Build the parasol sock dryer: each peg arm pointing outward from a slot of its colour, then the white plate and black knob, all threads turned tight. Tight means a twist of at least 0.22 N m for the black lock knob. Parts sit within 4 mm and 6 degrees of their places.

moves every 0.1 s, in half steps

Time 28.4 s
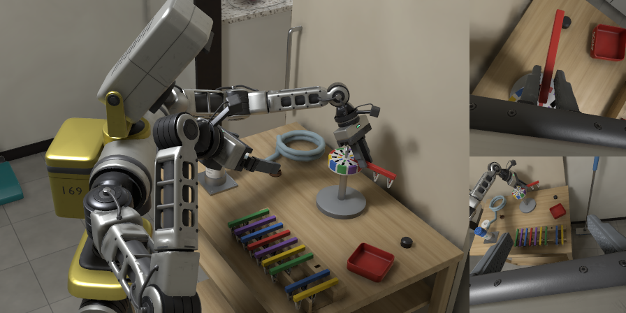C534 R513676513563555555563505422110e476699434 L599767636541585466436500423021e505730656

L497452497500504500500
L490448489500510500506
L475466477500524500500
L458496462500538500500
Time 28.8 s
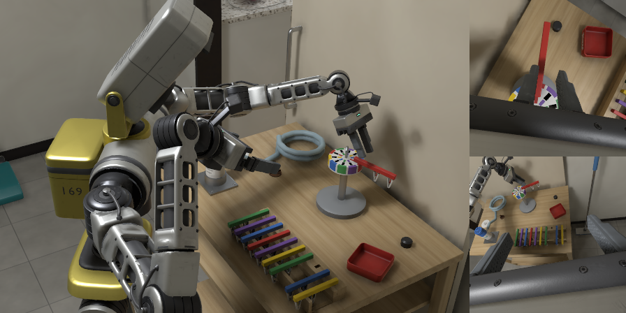C534 R513676513563555555563505422110e476699434 L596758634537585463429500430027e505728657

L443522450498552499500
L430536443498562499500
L425542439499566502500
L425544439499566502500
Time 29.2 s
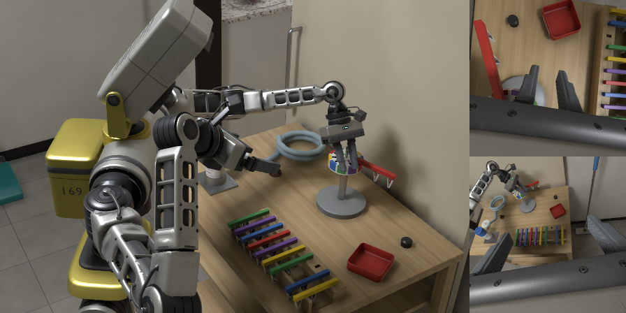C534 R513676513563555555563505422110e476699434 L582765622518585450406500466027e502732658

L425544439500568500500
L424542441500568500500
L424542443500568500500
L424542443499566502500
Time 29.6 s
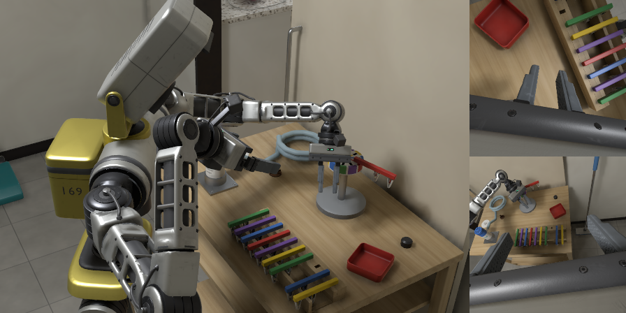C534 R513676513563555555563505422110e476699434 L566774608491585448401500517027e501736656

L424544443499566502500
L425542445500568500500
L427542448500568500500e507526465
L432540451500564500500
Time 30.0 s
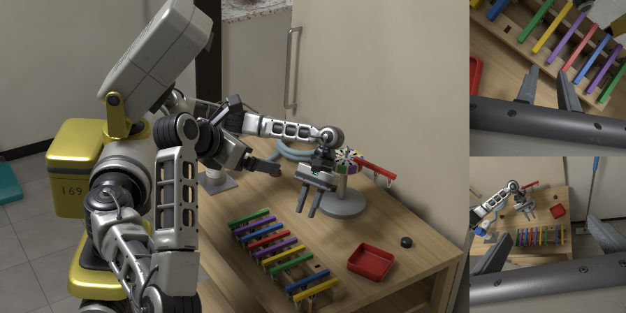C534 R513676513563555555563505422110e476699434 L549783596467585459423500563027e503741650

L441536458500554500500
L453528467500544500500e513500483
L469518477499530502500e511494490
L483510487499518502500
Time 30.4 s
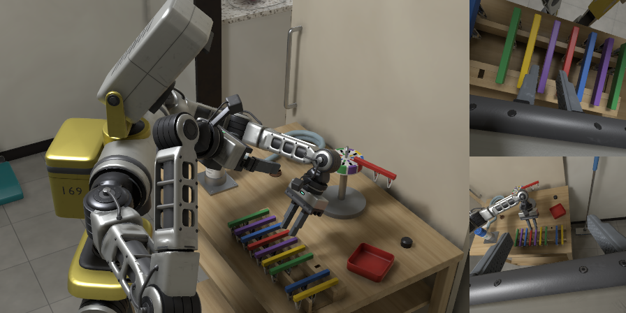C534 R513676513563555555563505422110e476699434 L539790588455585473448500586027e505743645

L491504494500508500500
hold
hold
L501502502
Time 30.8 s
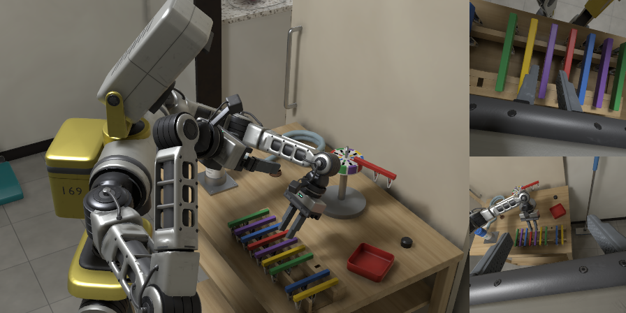C534 R513676513563555555563505422110e476699434 L538790588454585474451500587027e505743645

L501512502
L500524500
L500538500
L500548500500498500500
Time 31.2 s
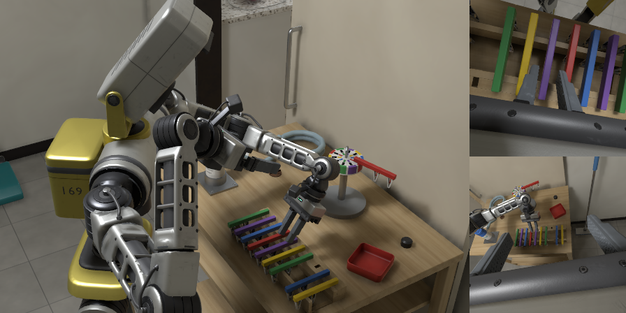C534 R513676513563555555563505422110e476699434 L538795588454585474451500587027e505744644

L500540500
L500524500500500500473
L502510501
hold
